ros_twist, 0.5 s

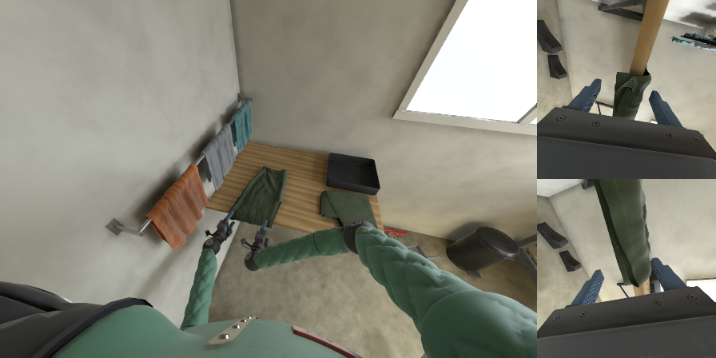R 643 111 761, 98 -11 -17, 17 -2 98, 85. L 672 314 762, 96 -21 -17, 17 -3 98, 84. Base. Head 9 46. Camera 139 14 1693, 69 10 -72, 15 -99 0

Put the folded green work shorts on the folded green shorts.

right_twist: {linear: {x: 0.031, y: -0.004, z: 0.003}, angular: {x: 0.00, y: 0.00, z: 0.00}}
right_gripper: {position: 0.085}
left_twist: {linear: {x: 0.030, y: -0.005, z: 0.003}, angular: {x: 0.00, y: 0.00, z: 0.00}}
left_gripper: {position: 0.084}
cmd_vel: {linear: {x: 0.000, y: 0.000}, angular: {z: 0.000}}
head: {pan: 0.00, tilt: 0.00}
